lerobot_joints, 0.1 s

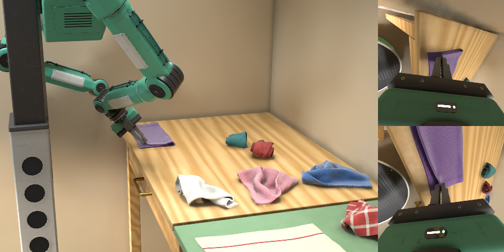R joints 37 -7 -123 84 2 -93 34, 284 123 169, 65 -2 -76, 76 0 65, 4. L joints -43 6 10 110 23 -29 75, 282 347 170, 65 0 -76, 76 0 65, 3. Torso joints 885. Base. Camera -91 -1847 846, 26 92 -30, 96 -27 0
{"right_j1.pos": 37.0, "right_j2.pos": -7.2, "right_j3.pos": -123.5, "right_j4.pos": 84.2, "right_j5.pos": 1.9, "right_j6.pos": -93.1, "right_j7.pos": 33.6, "right_grip.pos": 4, "left_j1.pos": -43.1, "left_j2.pos": 6.2, "left_j3.pos": 10.1, "left_j4.pos": 110.4, "left_j5.pos": 23.1, "left_j6.pos": -29.0, "left_j7.pos": 74.6, "left_grip.pos": 3, "t1.pos": 885.2, "forward.pos": 0.0, "left.pos": 0.0, "turn_left.pos": 0.0}

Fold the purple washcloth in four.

{"right_j1.pos": 36.7, "right_j2.pos": -7.2, "right_j3.pos": -123.7, "right_j4.pos": 84.4, "right_j5.pos": 1.6, "right_j6.pos": -93.5, "right_j7.pos": 33.8, "right_grip.pos": 5, "left_j1.pos": -43.6, "left_j2.pos": 6.3, "left_j3.pos": 10.1, "left_j4.pos": 110.4, "left_j5.pos": 23.4, "left_j6.pos": -28.3, "left_j7.pos": 74.5, "left_grip.pos": 5, "t1.pos": 885.2, "forward.pos": 0.0, "left.pos": 0.1, "turn_left.pos": 0.0}
